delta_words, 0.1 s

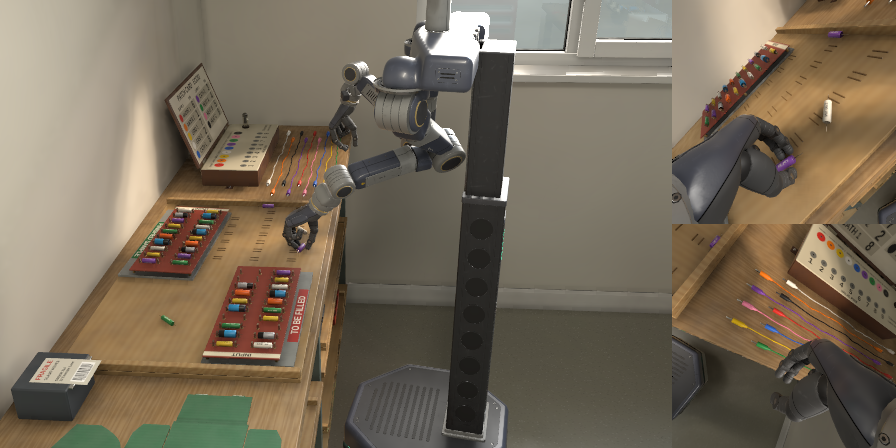R 37 830 2253, 41 90 -11, -88 43 22, 20, tips 15 30 124, 24 64 125, 6 64 125, -10 40 66, -21 39 59. L -101 938 1766, 0 100 1, 95 0 -32, 17, tips 15 -31 124, 24 -63 125, 7 -63 125, -10 -40 66, -21 -39 60. Base. Camera 965, 0 44 90, 100 1 0

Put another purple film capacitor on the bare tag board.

R right 0 close 1t500499500i500500500m500501500r500500500l500500500 L down 2 near 1 tipaway 0 close 1t500499500i500502500m500502500r500500500l501500500 B500500500
